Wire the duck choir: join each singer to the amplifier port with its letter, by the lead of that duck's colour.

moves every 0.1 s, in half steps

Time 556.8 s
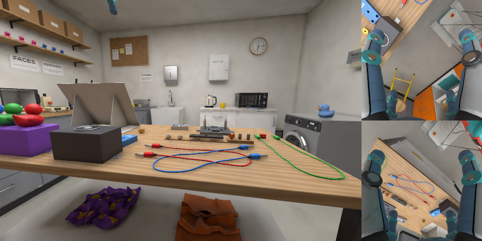C509 R540441285500600499403500523126t500427623i572500623m500572623r428500623e590408236 L459450319500600501597500476126t500573623i573500623m500427623r427500623e403412275

R500498498 L500498498
E510502
E534508
E568516
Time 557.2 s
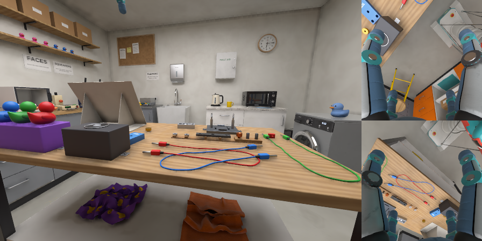C510 R545439284500600499403500526126t500427623i572500623m500572623r428500623e594406234 L465448321501600501596500473126t500573623i573500623m500427623r427500623e409410278

E599523
E619528
E623529
E609526
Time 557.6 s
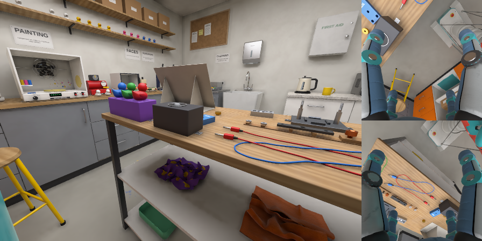C517 R564441258499600500425500566126t500427623i572500623m500572623r428500623e586407191 L509449326501600500574500433126t500573623i573500623m500427623r427500623e439412313

E580519
hold
hold
hold
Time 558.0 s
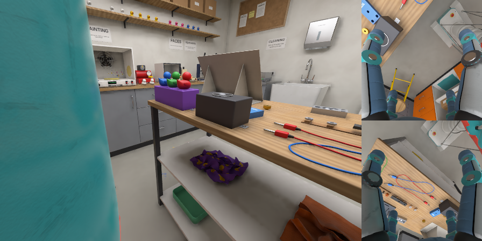C520 R569438240499600500446500584126t500427623i572500623m500572623r428500623e571405170 L534446320501600500553500415126t500573623i573500623m500427623r427500623e463409327

hold
hold
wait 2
B500500496
B500500484
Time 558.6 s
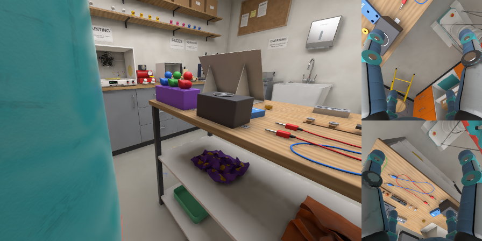C520 R569438239499600500447500585126t500427623i572500623m500572623r428500623e571405169 L535446320501600500553500415126t500573623i573500623m500427623r427500623e464409327

B500500465
B500499449
R500498496 L502496498 B500498441
L504498500 B500497438
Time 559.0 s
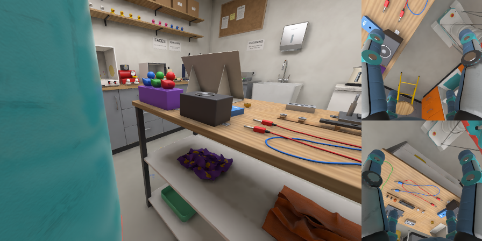C520 R571437237499600500448500585126t500427623i572500623m500572623r428500623e572403167 L538445319501600500551500414126t500573623i573500623m500427623r427500623e468408327

B500495443
B500493456
B500491474
hold
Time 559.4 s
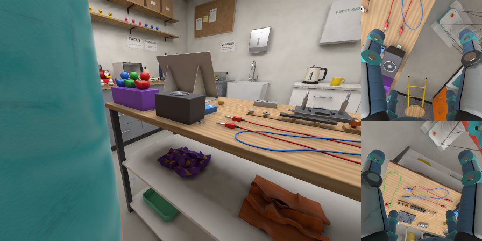C520 R568437238499600500447500585126t500427623i572500623m500572623r428500623e569404168 L535446320501600500552500414126t500573623i573500623m500427623r427500623e464408328

R498496502 L494498500
L492496498
hold
hold
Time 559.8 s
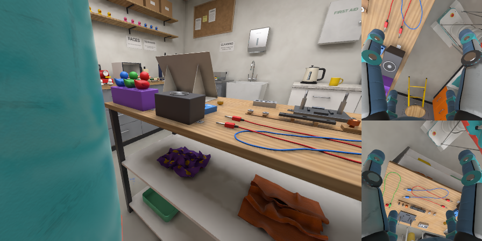C520 R567437239499600500447500585126t500427623i572500623m500572623r428500623e569404169 L534445320501600500552500415126t500573623i573500623m500427623r427500623e463408328

hold
hold
hold
L500522514500486500500t500492500i492500500m500508500r508500500 B500500500
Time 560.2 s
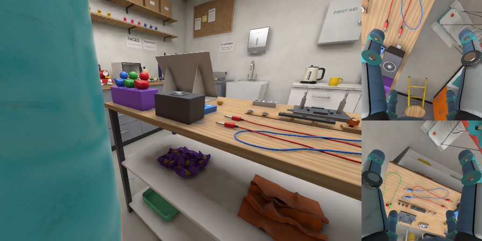C520 R567437239499600500447500585126t500427623i572500623m500572623r428500623e569404169 L534445320501600500552500415126t500573623i573500623m500427623r427500623e463408328

L502552532500472500500t500488500i488500500m500512500r512500500
L500574544500462500500t500489500i489500500m500511500r511500500e496530534
L502582552500456500500t500491499i489500499m500511499r511500499e496534538
L506588556500452500500t500494500i489500500m500511500r511500500e498530532
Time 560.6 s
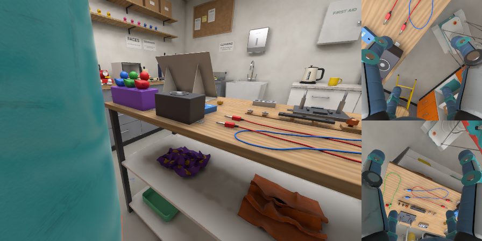C520 R568437239499600500447500585126t500427623i572500623m500572623r428500623e569404169 L535460329501600500573500431106t500560623i560500623m500440623r440500623e463413334

L504588554502452500500t500495500i489500500m500511500r511500500e502532532
R496496498 L500588552502452500500t500495500i488500500m500512500r512500500e504538534
L502588554500454500500t500494500i488500500m500512500r512500500e506538532
L504588556500454500500t500492500i488500500m500512500r512500500e508542532
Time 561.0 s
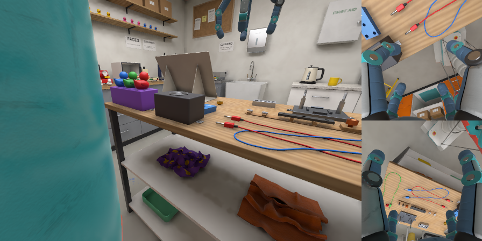C520 R568437239499600500447500585126t500427623i572500623m500572623r428500623e569404169 L536480341500600500592500461085t500553623i546500623m500454623r454500623e463421341

L504590552502452500500t500491500i488500500m500512500r512500500e512540528
L502592544502452500500t500491500i488500500m500512500r512500500e512542528
L502594534500452500500t500492500i488500500m500512500r512500500e514544526
L500596522500454498500t500488500i495500500m500505500r505500500
